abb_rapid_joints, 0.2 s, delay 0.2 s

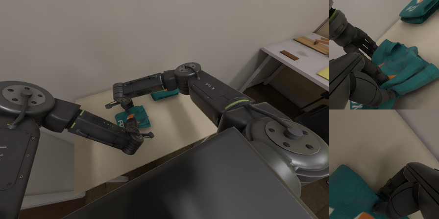R joints 74 13 -99 79 58 -68 73, 531 9 31, -31 -1 -95, 95 3 -31, 3, tips 12 26 105, 18 42 105, 2 41 106, -11 39 103, -23 40 92. L joints 92 1 -141 118 20 -81 142, 416 -2 30, 24 -3 -97, -97 10 -24, 3, tips 14 -31 105, 19 -47 106, 4 -46 105, -10 -42 103, -23 -42 92. Torso joints 694. Base. Camera 117 -31 600, 48 -24 -84, -44 -90 0
T_ROB_R: MoveAbsJ [73.8,13.5,-99.2,78.7,57.7,-67.7,72.5], vmax, fine, tool0;
T_ROB_R: g_MoveTo 2.8;
T_ROB_R: Set_thumb [12.1,25.9,105.3];
T_ROB_R: Set_index [17.9,41.7,105.4];
T_ROB_R: Set_middle [2.3,41.0,105.8];
T_ROB_R: Set_ring [-10.9,39.3,102.7];
T_ROB_R: Set_little [-22.9,39.8,92.2];
T_ROB_L: MoveAbsJ [92.3,1.0,-141.0,117.8,20.2,-81.2,142.4], vmax, fine, tool0;
T_ROB_L: g_MoveTo 2.6;
T_ROB_L: Set_thumb [14.0,-31.3,104.9];
T_ROB_L: Set_index [18.5,-47.1,106.1];
T_ROB_L: Set_middle [4.5,-45.8,104.9];
T_ROB_L: Set_ring [-10.5,-42.4,102.8];
T_ROB_L: Set_little [-22.8,-41.8,92.0];
Set_torso [693.5];
Set_base [0.0,0.0,0.0];

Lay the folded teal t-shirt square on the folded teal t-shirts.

T_ROB_R: MoveAbsJ [76.1,14.3,-98.0,81.2,59.4,-70.1,72.5], vmax, fine, tool0;
T_ROB_R: g_MoveTo 0.0;
T_ROB_R: Set_thumb [17.2,65.8,84.4];
T_ROB_R: Set_index [15.1,21.3,94.3];
T_ROB_R: Set_middle [4.9,29.1,98.8];
T_ROB_R: Set_ring [-10.6,38.9,102.2];
T_ROB_R: Set_little [-22.8,40.2,92.1];
T_ROB_L: MoveAbsJ [96.7,1.3,-139.6,121.5,23.3,-81.3,142.4], vmax, fine, tool0;
T_ROB_L: g_MoveTo 0.0;
T_ROB_L: Set_thumb [17.3,-66.2,85.0];
T_ROB_L: Set_index [16.1,-26.4,96.2];
T_ROB_L: Set_middle [4.5,-36.8,99.9];
T_ROB_L: Set_ring [-10.6,-40.6,101.7];
T_ROB_L: Set_little [-22.8,-40.8,92.0];
Set_torso [691.7];
Set_base [-0.2,0.2,0.0];
